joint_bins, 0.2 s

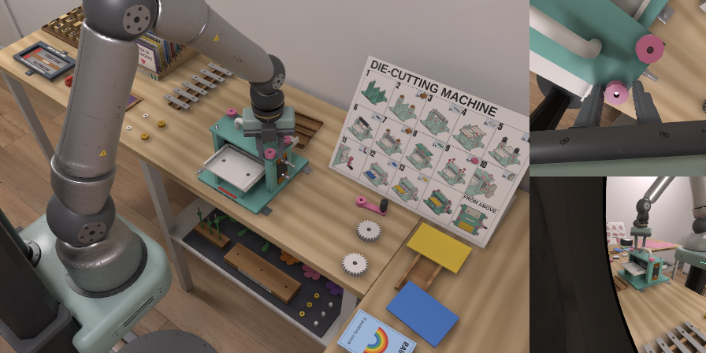R joints 18 21 6 120 -4 40 -48, 459 -92 145, 0 0 -100, 63 -78 0, 33. Torso joints 530. Camera -168 -634 981, 50 45 -74, 63 -78 -5

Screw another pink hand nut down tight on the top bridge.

145 129 148 128 117 129 47 78 128
